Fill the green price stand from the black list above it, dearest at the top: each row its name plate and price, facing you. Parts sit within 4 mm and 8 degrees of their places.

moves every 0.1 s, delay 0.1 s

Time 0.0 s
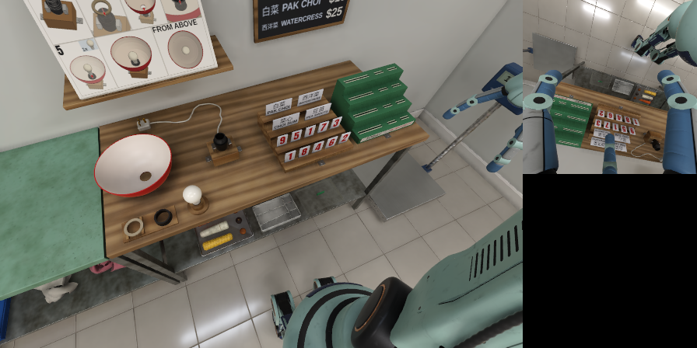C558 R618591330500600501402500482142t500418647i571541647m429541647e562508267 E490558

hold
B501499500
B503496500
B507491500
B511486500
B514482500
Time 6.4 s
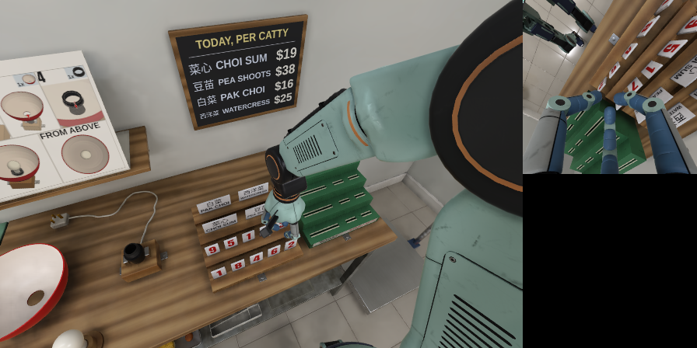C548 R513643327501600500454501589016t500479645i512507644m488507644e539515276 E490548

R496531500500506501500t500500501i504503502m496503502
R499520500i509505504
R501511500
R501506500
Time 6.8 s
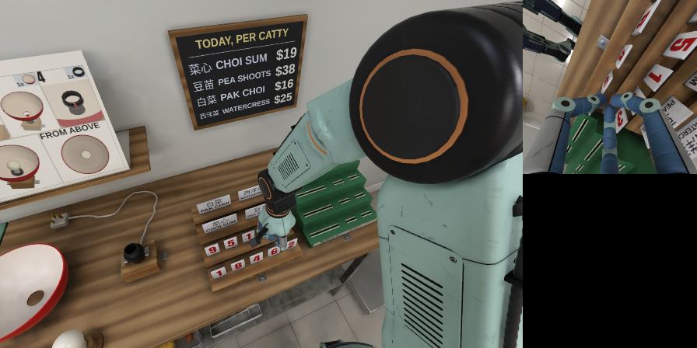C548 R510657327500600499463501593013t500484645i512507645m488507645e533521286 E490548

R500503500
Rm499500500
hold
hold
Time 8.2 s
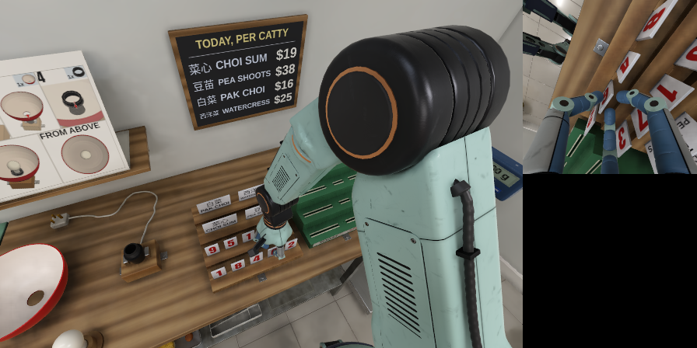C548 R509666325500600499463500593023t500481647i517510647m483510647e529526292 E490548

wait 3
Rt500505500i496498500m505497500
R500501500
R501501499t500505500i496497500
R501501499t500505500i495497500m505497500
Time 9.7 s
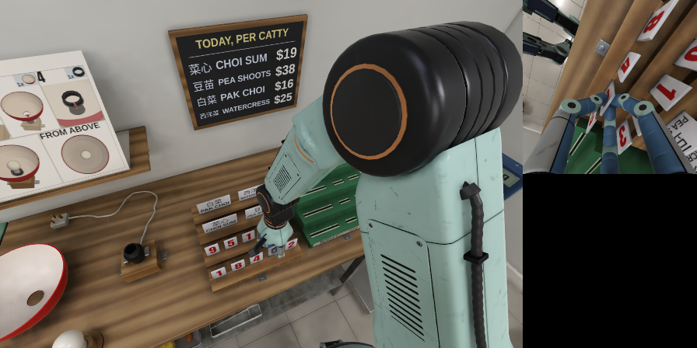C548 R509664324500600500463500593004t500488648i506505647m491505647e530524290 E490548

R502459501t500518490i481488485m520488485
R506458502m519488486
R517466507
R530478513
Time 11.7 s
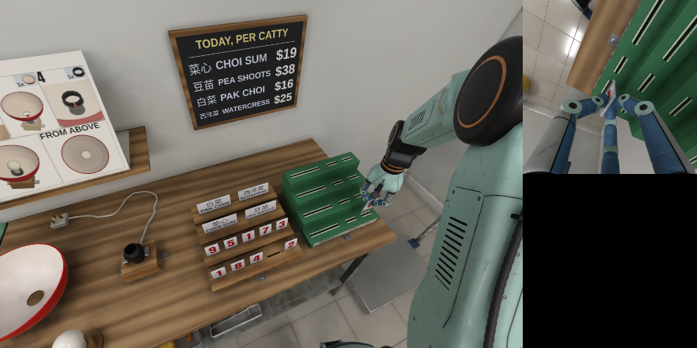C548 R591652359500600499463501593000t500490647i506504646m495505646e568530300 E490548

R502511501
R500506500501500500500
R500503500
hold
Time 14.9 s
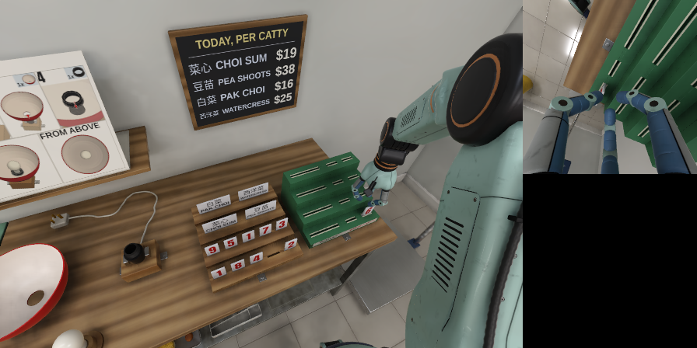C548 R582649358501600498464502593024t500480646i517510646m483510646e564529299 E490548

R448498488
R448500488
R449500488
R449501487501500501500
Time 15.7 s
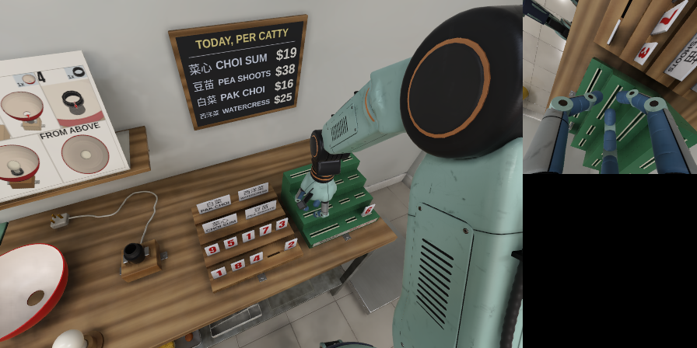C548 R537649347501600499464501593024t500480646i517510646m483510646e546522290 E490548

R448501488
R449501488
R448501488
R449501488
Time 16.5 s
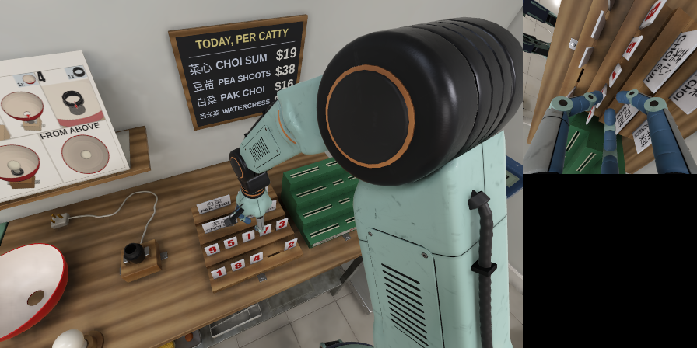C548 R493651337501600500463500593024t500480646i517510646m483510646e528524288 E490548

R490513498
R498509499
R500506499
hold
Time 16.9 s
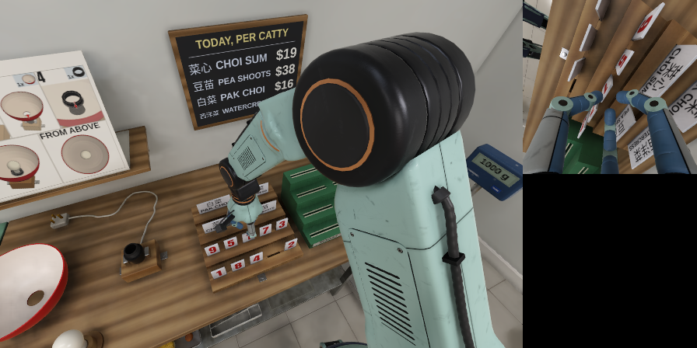C548 R489655335500600500463500593024t500480646i517510646m483510646e523527290 E490548

hold
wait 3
R501500501
hold
hold
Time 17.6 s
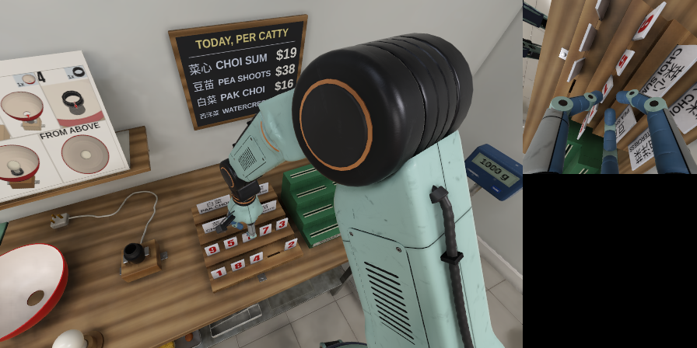C548 R489656336500600500463500593024t500480646i517510646m483510646e523527291 E490548

hold
R500508499t500505500i496498500m504497500
R500516499
R500516499t500505500i496498500m504497500
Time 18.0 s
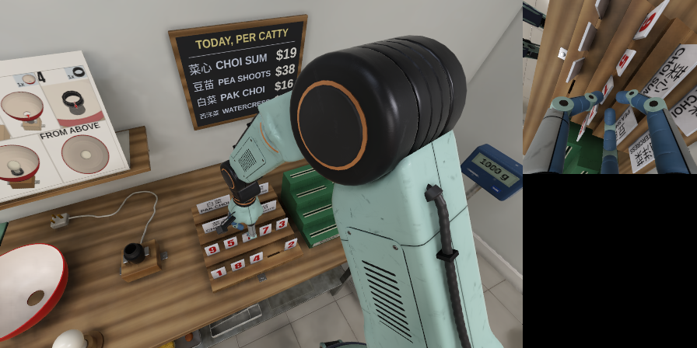C548 R489658336500600500463500593020t500482647i516509647m484509647e523528291 E490548

R500511500t500505500i496497500m504497500
R500507499t500505500i496497500m504498500
R500505499t500505500i496497500m505498500
R500502499t500505500i495497500m505498500
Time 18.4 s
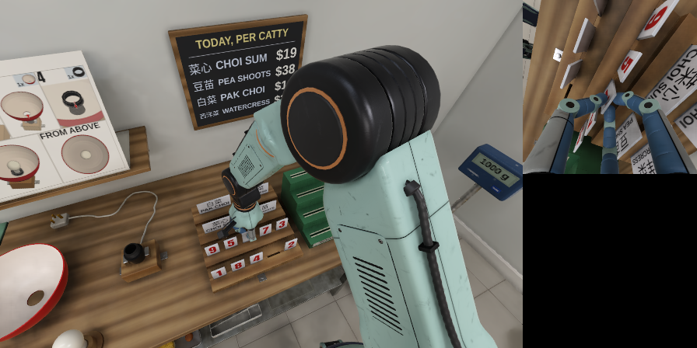C548 R489663335500600500463500593009t500488647i511506647m489506647e521530294 E490548

Rt500499500i500500499m505497500
R500494500i501500500m505496500
R500485500t500502499i498498499m502498499
R500473500t500511496i490494496m507495495
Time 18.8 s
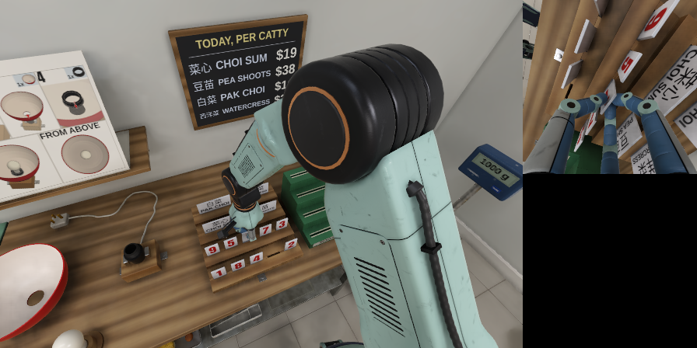C548 R490661335500600500463500593006t500487647i510506647m493505648e521530293 E490548

R501463500t500517492i483490490m514491489
R502458500t500519490i480488486m518488486
R506460501i483487487
R519468505
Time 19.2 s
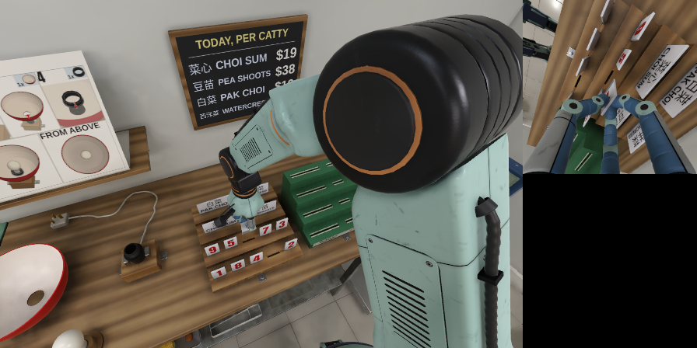C548 R490645335499600500463499593001t500491647i506505646m494505646e527523286 E490548

R533481508m517487487
R546492510
R552500511
R554506511
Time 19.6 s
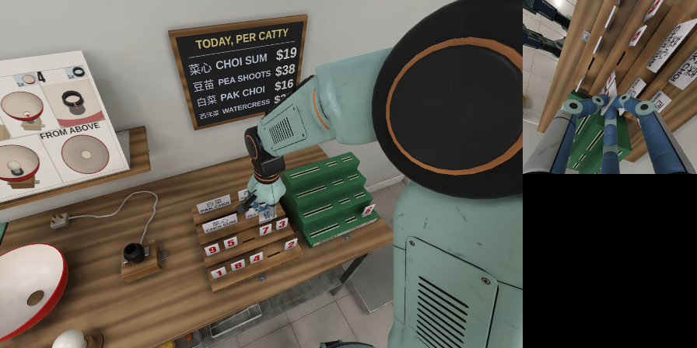C548 R509638339499600500463500593000t500491647i506505646m495505646e537518281 E490548

R554508512
R554509512i484486487m516487487
R553509512
R554509511500500499500
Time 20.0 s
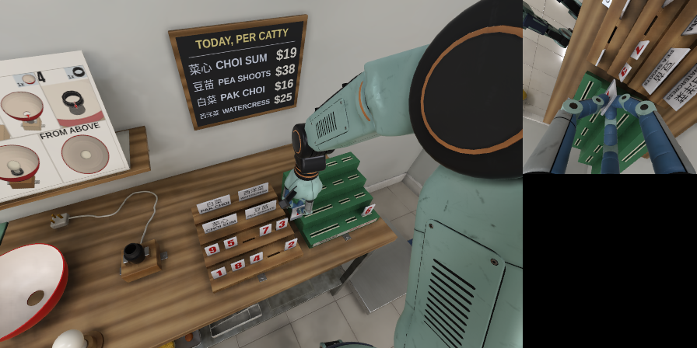C548 R530641344499600500463500593000t500491647i506505646m494505646e543518283 E490548

R555509511
R553509512
R554509512i485485487m516486487
R555511512
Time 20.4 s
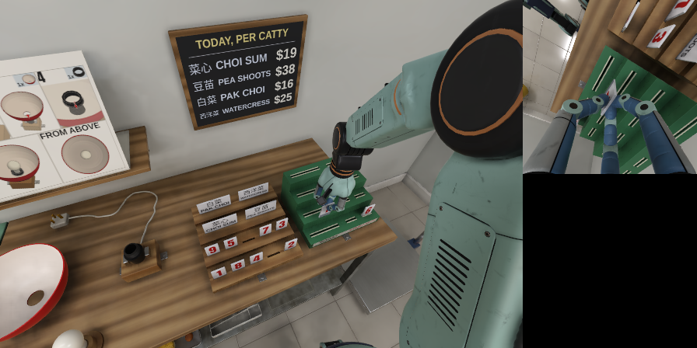C548 R553645349499600500463500593000t500490647i506505646m495505646e550520288 E490548

R552513512
R545519510
R536524508
R521522505
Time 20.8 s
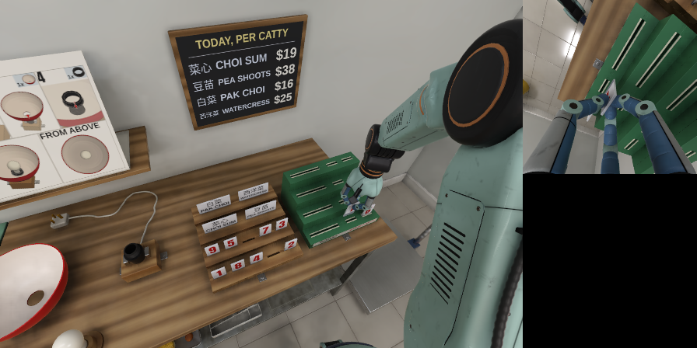C548 R575652354500600500463500593000t500490647i506505646m494505646e559525295 E490548

R508517502i485485488m515486488
R501512500
R500507500
hold
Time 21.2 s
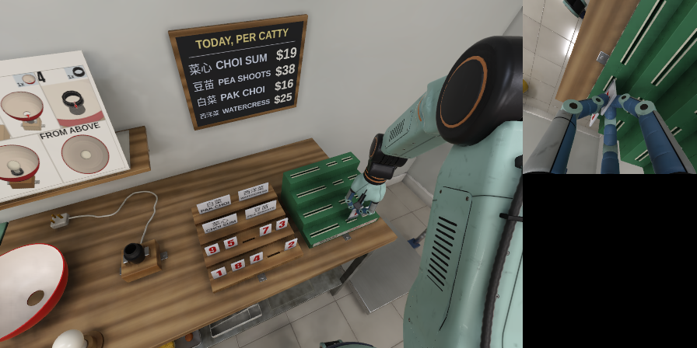C548 R579659355500600500463500593000t500490647i506504646m494504646e563530301 E490548

hold
Rt500518490i486484488m514486488
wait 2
R499502499
R498504499500499500500
R499506499
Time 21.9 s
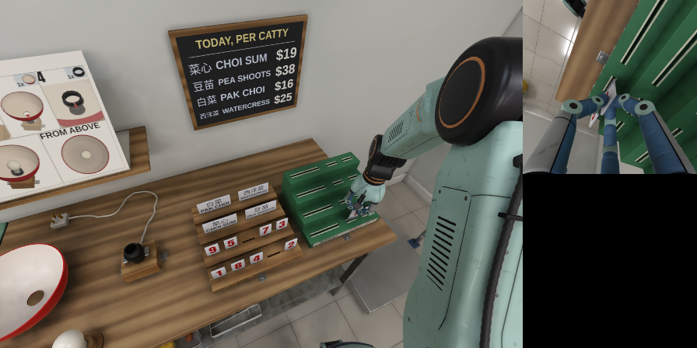C548 R578659355500600500463500593000t500490647i506504646m494504646e562530301 E490548

R500507499
R500508500499500501500
R500508501
R501509502498500501500t500518489i487484488m513486489
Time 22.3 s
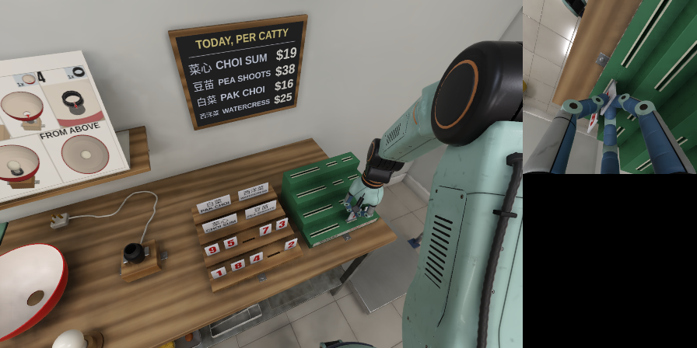C548 R578662354500600499462501592000t500490647i506504646m494504646e563532303 E490548

R501508502
hold
Rt500518490i482489486m518489486
hold
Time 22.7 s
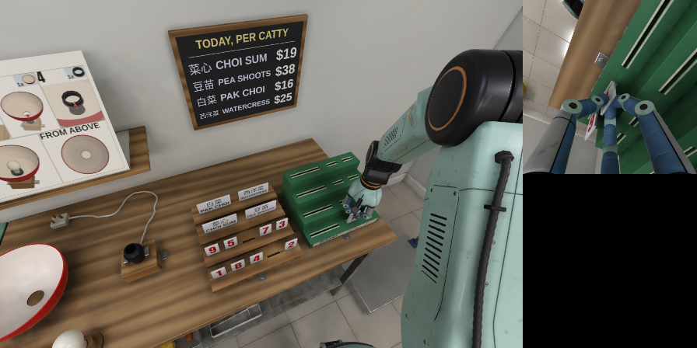C548 R578665355499600498462502592000t500490647i506504646m494504646e564534305 E490548

hold
R500501500t500513493i486491490m514491490
Rt500504498i495497497m505497497
Rt500499500i501500500m499500500
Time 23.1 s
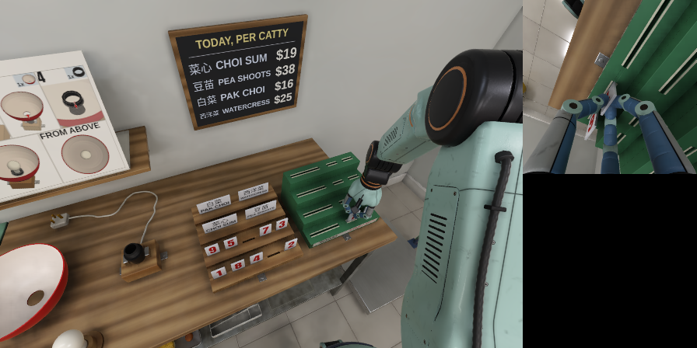C548 R578665355499600498462502592000t500490647i506505646m494505646e564534305 E490548

Rt500496500i503501500m497501500
R500495500t500495500i504502500m496502500
R500488500t500490499i509504500m491504500
R499481500t500492499m491504500
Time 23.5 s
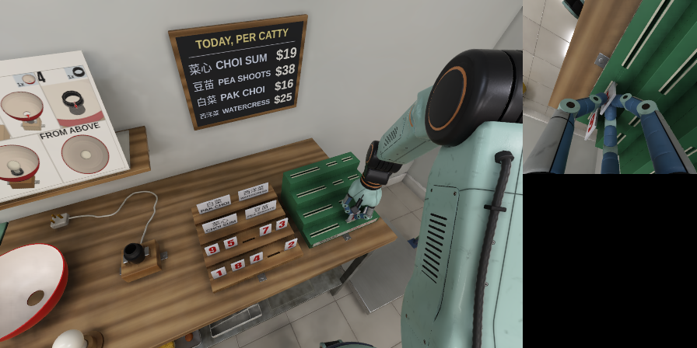C548 R578665355499600498462502592007t500486647i508506646m492506646e564534305 E490548

R497476500t500496500i507503501
R490469500
R479465501
R466469502
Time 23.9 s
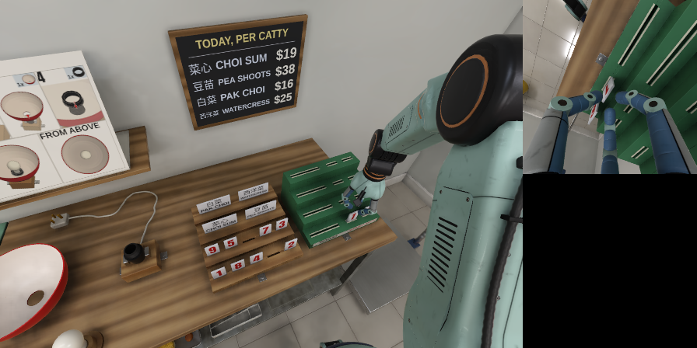C548 R576654355499600498462502592023t500479647i516510646m484510646e561528299 E490548

R456476503
R451484503
R449490503500500500500
R448494503
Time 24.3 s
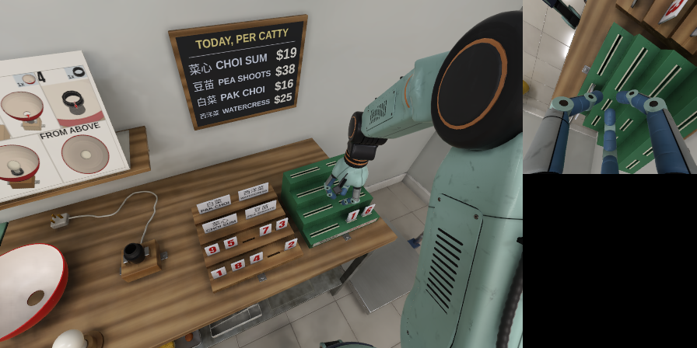C548 R558643356499600498462502592023t500480647i517510647m483510646e553523292 E490548

R448497503
R447499503
R447500503
R448500503501500500500
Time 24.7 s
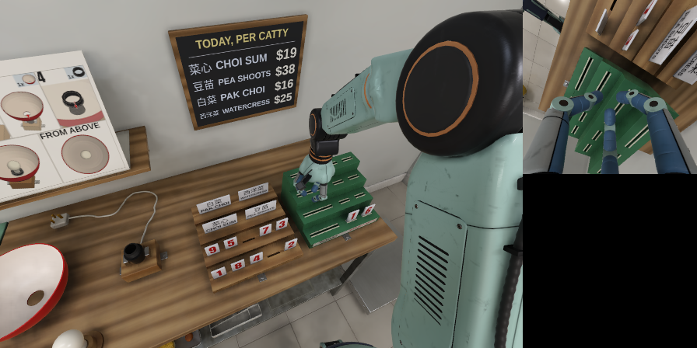C548 R535641357500600498462502592023t500480647i517510647m483510646e544523292 E490548

R447500503
R447500503
R447500503
R447500503
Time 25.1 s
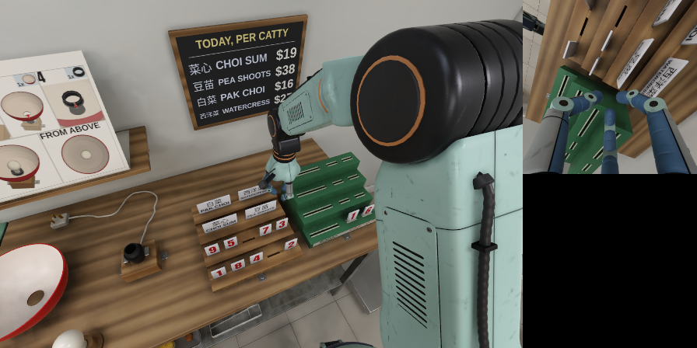C548 R512641358501600499462501593023t500480647i517510647m483510646e535526294 E490548

R448500503501501501500
R448500503
R447500503
R447500503500500500500
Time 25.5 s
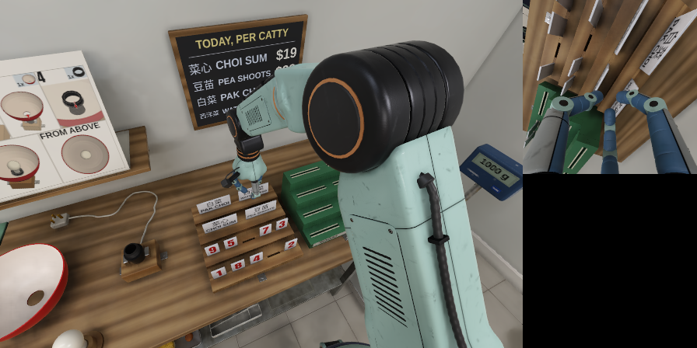C548 R489641359500600499463501593023t500480647i517510647m483510646e525531297 E490548

R449501503
R454506502
R462510502
R477512501501500501500
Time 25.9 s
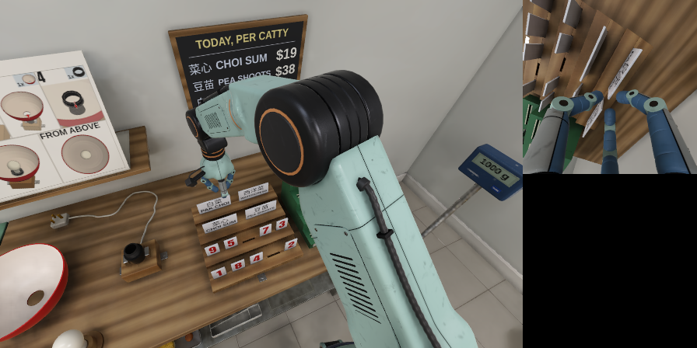C548 R467642360501600499463501593023t500480647i517510647m483510646e514539300 E490548

R490512501
R498509500
R500506500
hold
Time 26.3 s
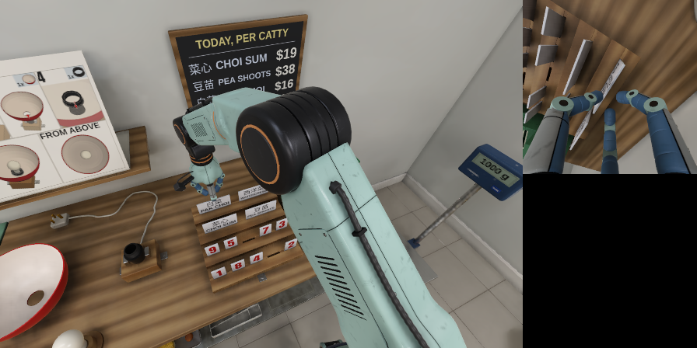C548 R460647360500600500463500593023t500480647i517510647m483510646e509544301 E490548

hold
hold
R500509499t500506500i496497500m503498501
R499517499
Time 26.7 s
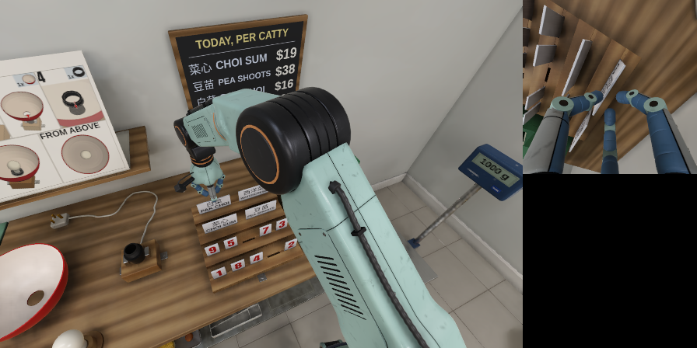C548 R460648360500600500463500593023t500480647i517510647m483510646e509544302 E490548

R499516499t500506500i495497500m504498500
R500511499t500506500i495497500m505497500
R501507499t500506500i495497500m505497500
R501504499t500506500i495497500m505497500
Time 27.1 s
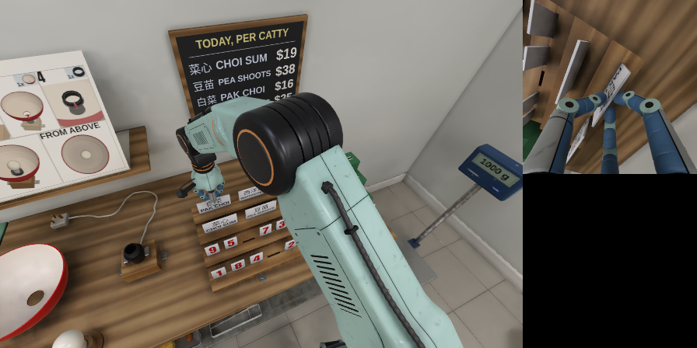C548 R460654360500600500463500593012t500487647i512507647m487508647e508546303 E490548

R500503499t500501499i499499499m505497499
R500501499t500500499m506496499
R500495500
R500486500m505496499
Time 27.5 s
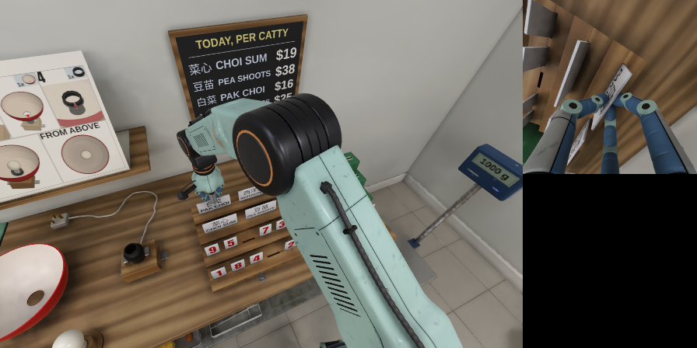C548 R460655360500600500463500593006t500488647i509506647m491506647e508547303 E490548

R500475500t500508496i493495496m506495495
R501466500t500514493i486491491m513491490
R505461499t500519490i480488487m518489486
R511458498i483489488
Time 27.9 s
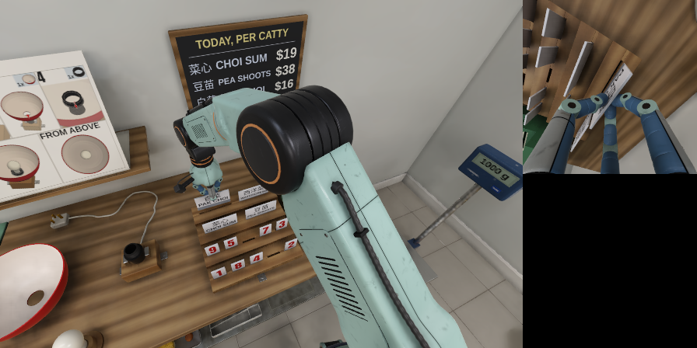C548 R461645359500600500463500593002t500489647i507505645m494504646e510542300 E490548

R524466496i484489489m516488487
R537476494t500516491i483489488
R546488493
R551496491
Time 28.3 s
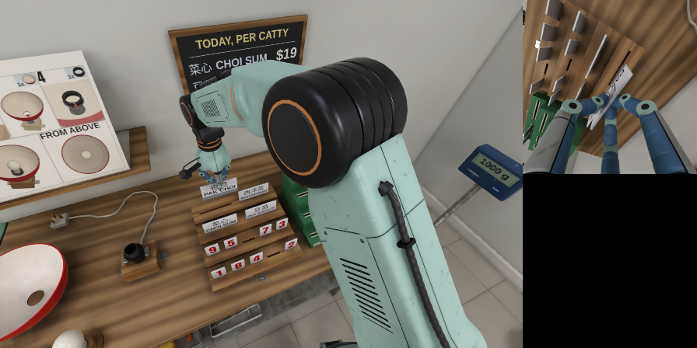C548 R471630358500600500463500593000t500490646i506505645m495505646e518532295 E490548

R553502491
R553505491
R552508491
R551510491
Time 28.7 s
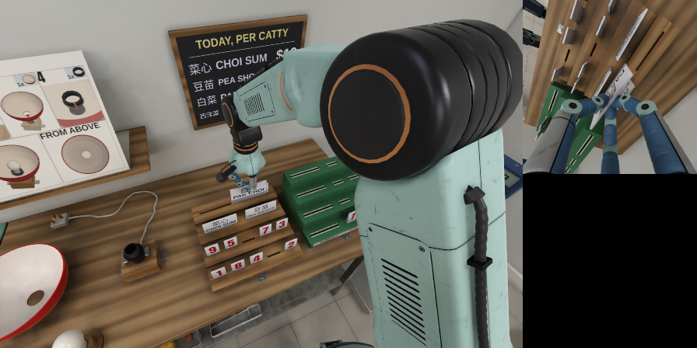C548 R493631354499600500463499593000t500490646i506505645m495504646e530524289 E490548

R552511491
R552510491
R552510491
R552511491
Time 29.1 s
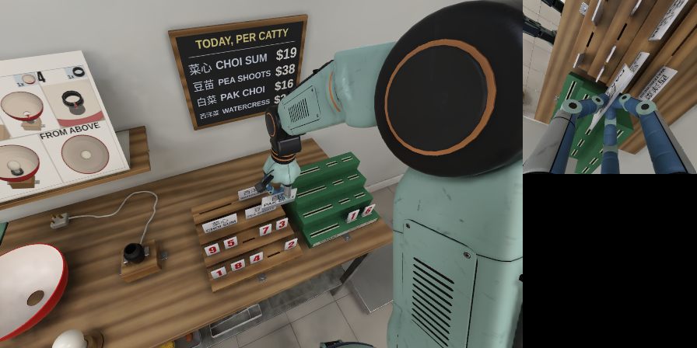C548 R516635350499600500463500593000t500490646i506505645m495504646e539520285 E490548

R551512491m515487488
R550514491
R547519492
R544525493
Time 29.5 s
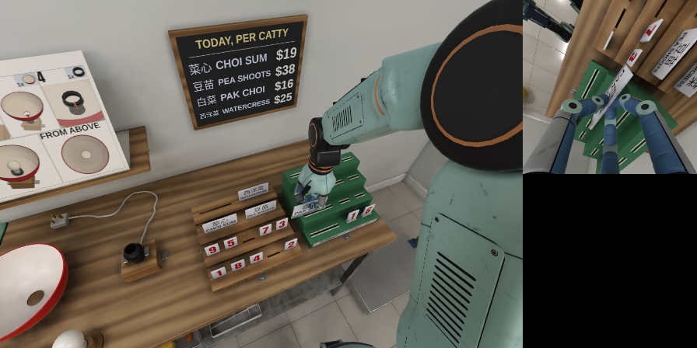C548 R539640347499600500463500593000t500490646i506505645m495504646e546518284 E490548

R531530495
R517531497
R508526498
R502518500
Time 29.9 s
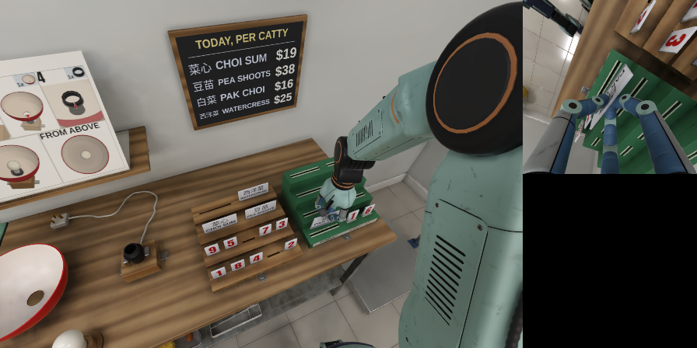C548 R553653344500600500463500593000t500490646i506505645m495504646e551522291 E490548

R500510500
R500505500
R500503500
hold
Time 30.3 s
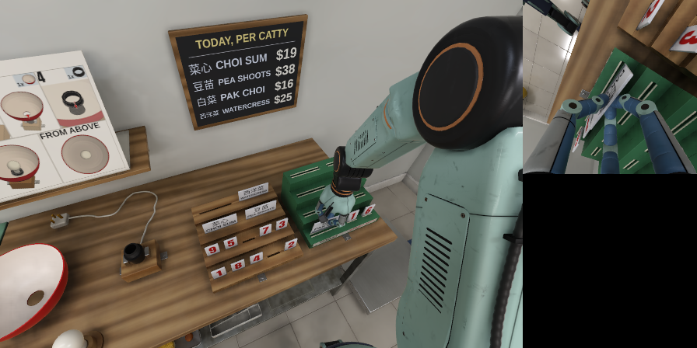C548 R554658344500600500463500593000t500490646i506505645m495504646e551524295 E490548

hold
hold
hold
R501500500499498502500t501517490m514486488
R503502501498496504500
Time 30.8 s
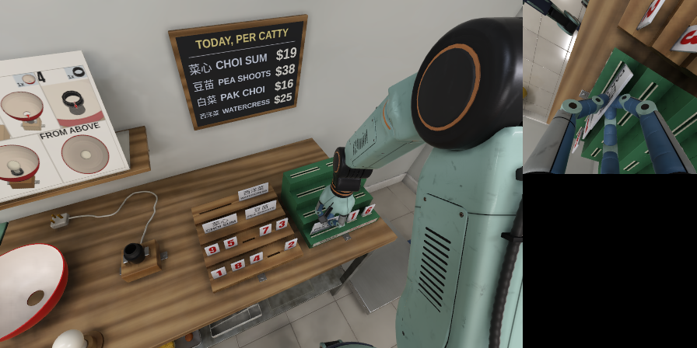C548 R554659344500600500463500593000t500490646i506505645m495504646e551525295 E490548

R503503501499497503500
R501503500
R499504500
R499506500
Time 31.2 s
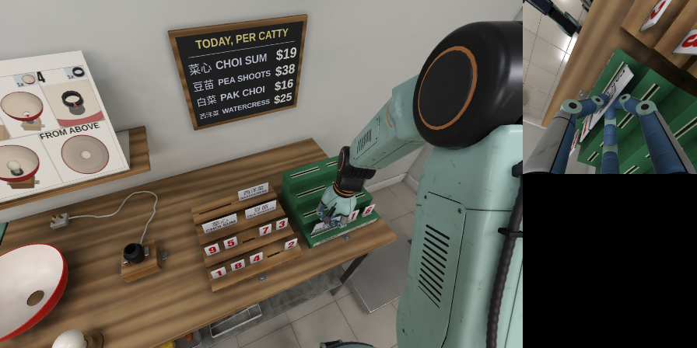C548 R554660344497600498459500591000t500490646i506505645m494504646e552526296 E490548

R499508501499500499500
R499509500499500498500
R498510500500499497500
R497509500500500496500
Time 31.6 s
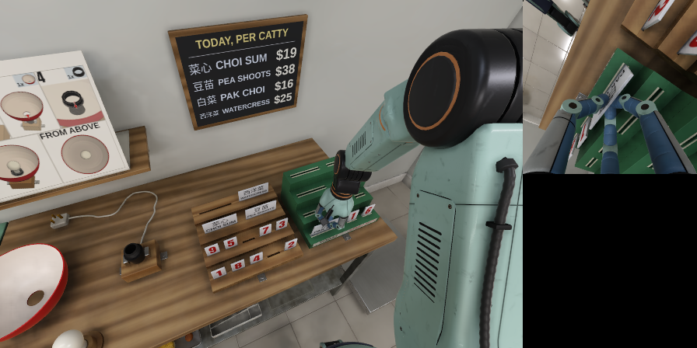C548 R554664344499600498459502591000t500490646i506505645m494504646e552528299 E490548

R498506500500500497500
hold
hold
Rt501513493i488492492m511490492
R500501500t500504498i496497498m504496498
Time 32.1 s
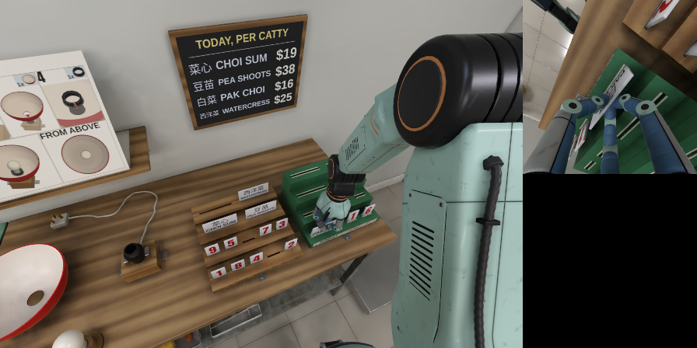C548 R553666345502600498459503591000t500490646i506505645m494504646e550529301 E490548

Rt500499500i501500500m499500500
R500500500t500497500i503502500m497501500
R500495500t500496500i504502500m496502500
R500489500t500491500i508504501m490505500
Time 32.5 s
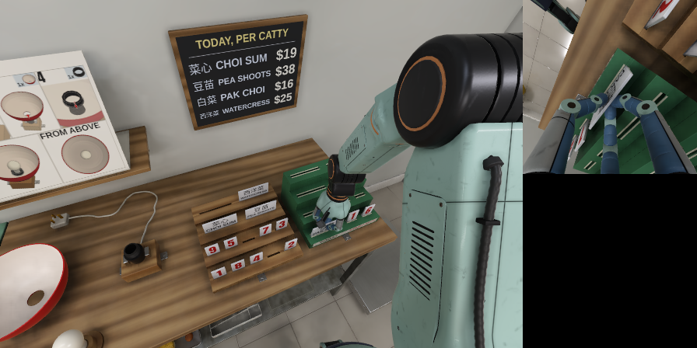C548 R553666345502600498459503591004t500488647i507506645m493505646e551529301 E490548

R500482500t500492499i508503501m490505500
R499477499t500495499m493504500
R492473498t500499500i504501501
R482473496
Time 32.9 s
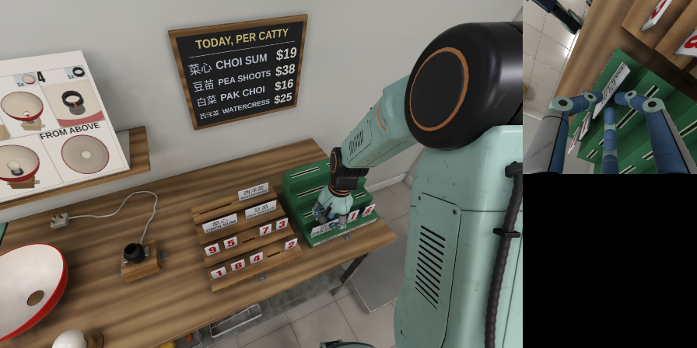C548 R553658344502600498459503591022t500479646i515509646m484510646e550525295 E490548

R468478494500501500500
R457486491
R451493489
R449498489
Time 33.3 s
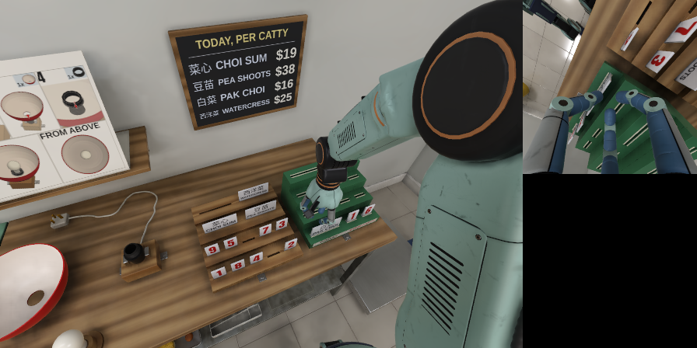C548 R540649342502600498460502591023t500480647i516509647m483510646e546520287 E490548

R448500489500501501500
R449500489
R448501489501501501500
R448501489
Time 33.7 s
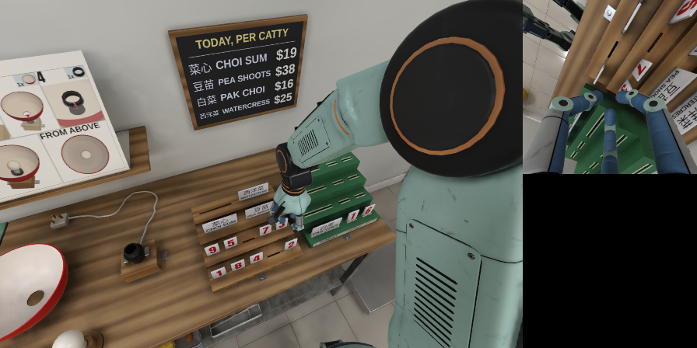C548 R518648337502600499460502592023t500480647i516509647m483510646e538520285 E490548

R449501489
R450501489500501501500
R448501489
R448501489
